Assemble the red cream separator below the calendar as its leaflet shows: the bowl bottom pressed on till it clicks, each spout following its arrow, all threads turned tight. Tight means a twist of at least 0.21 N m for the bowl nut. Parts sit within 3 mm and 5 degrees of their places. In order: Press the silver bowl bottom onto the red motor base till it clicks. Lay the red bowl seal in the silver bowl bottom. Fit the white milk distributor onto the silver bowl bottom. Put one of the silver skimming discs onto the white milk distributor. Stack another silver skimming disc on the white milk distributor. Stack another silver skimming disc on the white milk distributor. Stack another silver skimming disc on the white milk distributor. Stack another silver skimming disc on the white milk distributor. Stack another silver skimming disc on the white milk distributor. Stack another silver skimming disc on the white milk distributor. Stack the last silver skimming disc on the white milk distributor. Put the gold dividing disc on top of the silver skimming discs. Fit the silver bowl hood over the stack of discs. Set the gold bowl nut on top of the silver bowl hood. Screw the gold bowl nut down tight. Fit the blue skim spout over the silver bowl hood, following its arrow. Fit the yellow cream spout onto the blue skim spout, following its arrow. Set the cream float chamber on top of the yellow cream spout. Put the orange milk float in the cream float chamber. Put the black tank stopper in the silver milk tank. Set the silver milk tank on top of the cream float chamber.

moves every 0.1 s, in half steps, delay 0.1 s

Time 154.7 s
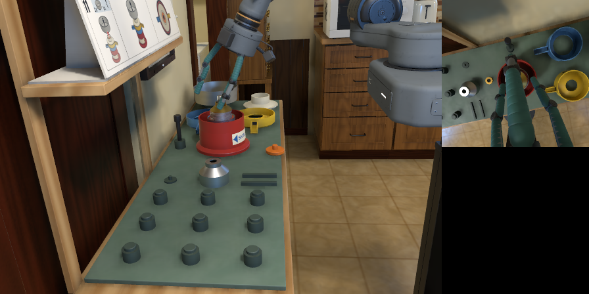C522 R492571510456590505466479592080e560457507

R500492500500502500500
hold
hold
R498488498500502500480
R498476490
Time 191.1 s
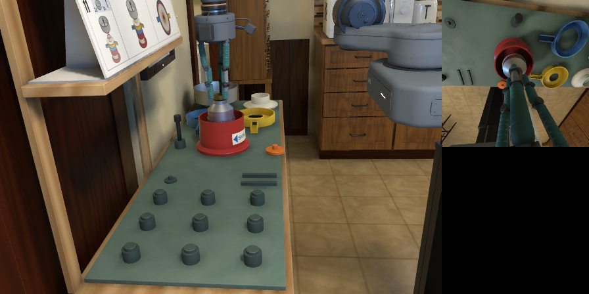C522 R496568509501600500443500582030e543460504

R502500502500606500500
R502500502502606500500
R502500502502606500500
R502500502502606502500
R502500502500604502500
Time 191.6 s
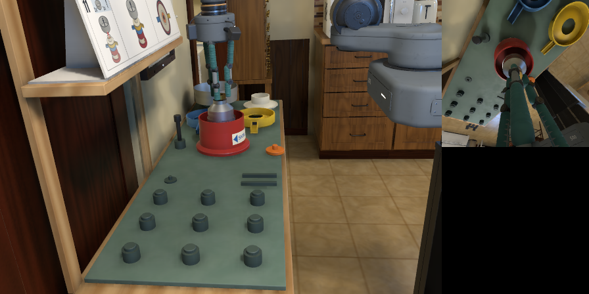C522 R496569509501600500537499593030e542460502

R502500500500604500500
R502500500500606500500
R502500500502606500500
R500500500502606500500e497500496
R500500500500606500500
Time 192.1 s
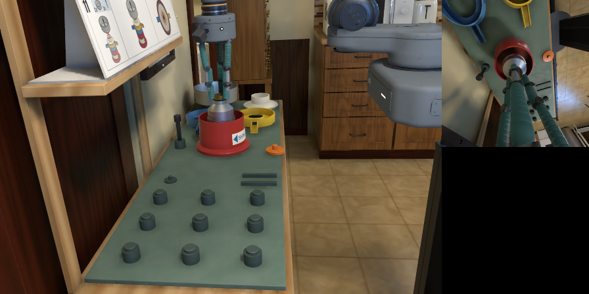C522 R496569509501600501598499521030e541459500

R500500500500604502500
R500500500502604502500
R500500500502606500500
R500500502500606500500
R500500502502604502500
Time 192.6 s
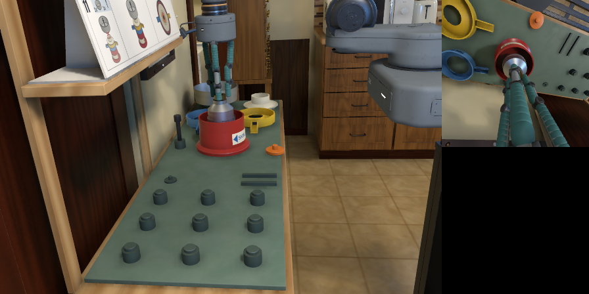C522 R496569509501600500572499430030e541458498

R500500502502604500500
R500500502502606500500
R500500502500578500500
R500500502502536500500
hold
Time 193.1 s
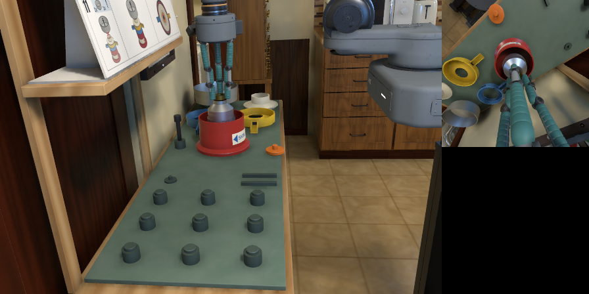C522 R496569509501600500496500400030e540458496

hold
R500500502500498500510
R500500502500498500507
R500500502
hold
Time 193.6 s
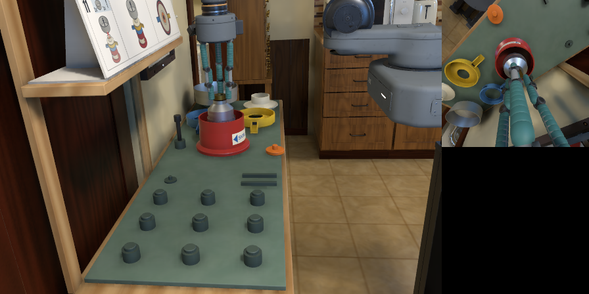C522 R496569509501600501495501400037e540458495

hold
R500500500500470500500
R500500500500426500500
R500500500500396500500
R500500500500388498500
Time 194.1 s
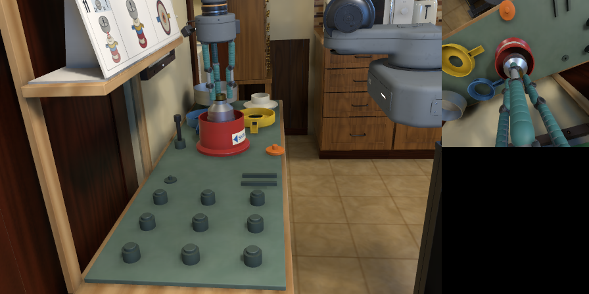C522 R496569509501600501531501405037e540458496

R500500500498386498500
R500500500498386498500
R500500500498386500500
R500500500498386500500
R500500500500388500500e507504517
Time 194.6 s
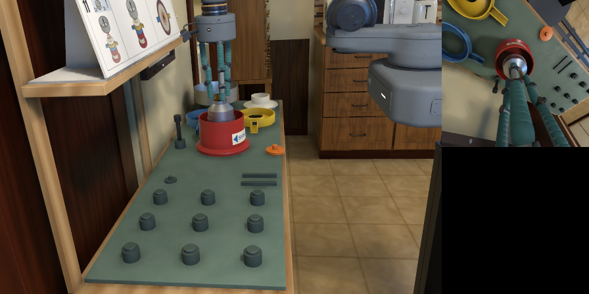C522 R496569509501600501598499481037e541458498

R500500500500388498500
R500500500498386498500
R500500500498386498500
R500500498498386500500
R500500500498388500500
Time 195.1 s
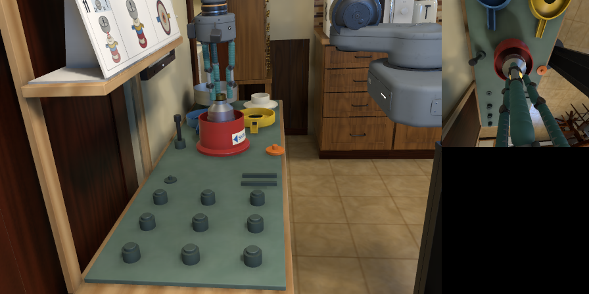C522 R496569509501600501565498576037e542459502

R500500500500388500500
R500500500500386498500
R500500500500386498500
R500500500500386498500
R500500500498386498500
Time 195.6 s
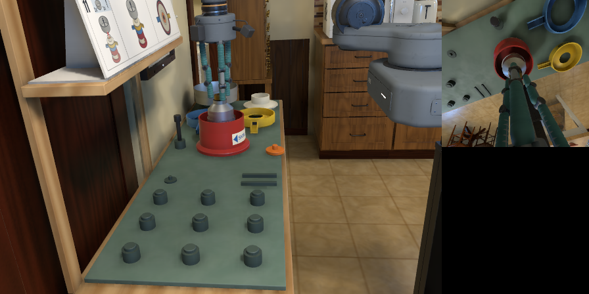C522 R496569509501600501465499594037e543460503

R500500500498386498500
R500500502500388500500
R498500500500386500500
R500500500500386500500
R500500500500388498500
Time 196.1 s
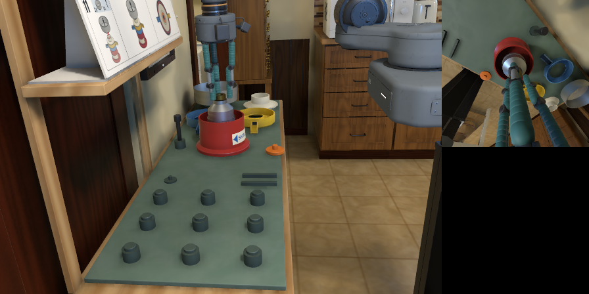C522 R496569509501600501401501515037e544461504

R500500500500388498500
R500500500500386498500
R500500500498416500500
R500500500498462500500
R500500500500490500500
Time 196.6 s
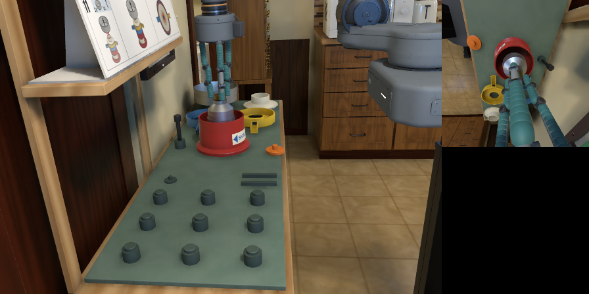C522 R496569509501600500427501432037e544462505

hold
R500500498500502500489
R500500500500502500500
hold
hold
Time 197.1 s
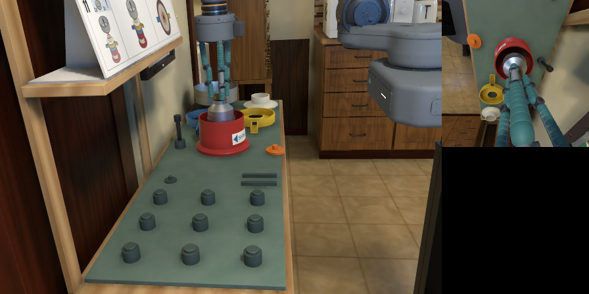C522 R496569509501600500427501431031e544462505

hold
R500500502500528500500
R500500502500570500500
R500500502500596500500
R500500502502604500500
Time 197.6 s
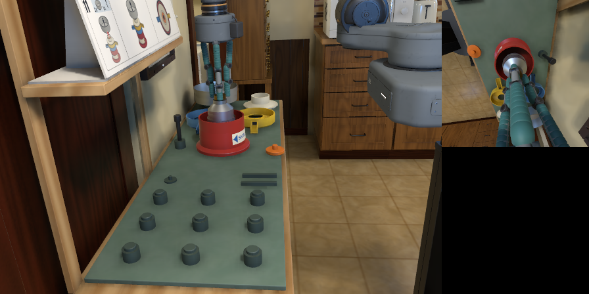C522 R496569509501600500409501459030e544461505

R500500502502606500500
R500500502502606502500
R500500502502606502500e502500500
R500500502500606500500
R503500504500606500500
